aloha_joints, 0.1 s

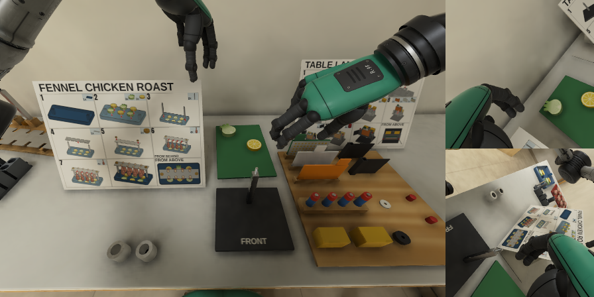R joints 72 65 -33 127 112 -82 -44, 389 -145 235, 30 6 -95, -18 98 1, 70, tips 15 4 124, 24 89 125, 7 89 126, -10 40 66, -22 39 60. L joints 102 29 -57 98 69 -98 42, 537 46 306, -1 0 -100, -95 32 1, 66, tips 15 -6 125, 24 -88 126, 6 -88 125, -10 -41 66, -21 -39 60. Torso joints 197. Base. Head 0 34. Camera 167 -1 426, 71 0 -71, 0 -100 0
[1.787, 0.509, -0.989, 1.704, 1.198, -1.710, 0.734, 0.69, 0.015, -0.006, 0.125, 0.024, -0.088, 0.126, 0.006, -0.088, 0.125, -0.010, -0.041, 0.066, -0.021, -0.039, 0.060, 1.265, 1.134, -0.575, 2.221, 1.962, -1.440, -0.770, 0.73, 0.015, 0.004, 0.124, 0.024, 0.089, 0.125, 0.007, 0.089, 0.126, -0.010, 0.040, 0.066, -0.022, 0.039, 0.060, 0.197, 0.000, 0.000, 0.000, 0.002, 0.601]

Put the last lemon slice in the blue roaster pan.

[1.807, 0.359, -1.051, 1.583, 1.122, -1.674, 0.777, 0.69, 0.015, -0.007, 0.125, 0.024, -0.088, 0.126, 0.006, -0.088, 0.125, -0.010, -0.041, 0.066, -0.021, -0.040, 0.059, 1.148, 1.335, -0.518, 2.183, 2.098, -1.416, -0.976, 0.73, 0.015, 0.004, 0.124, 0.024, 0.089, 0.125, 0.007, 0.089, 0.126, -0.010, 0.040, 0.066, -0.021, 0.039, 0.060, 0.197, 0.000, 0.000, 0.000, -0.001, 0.601]
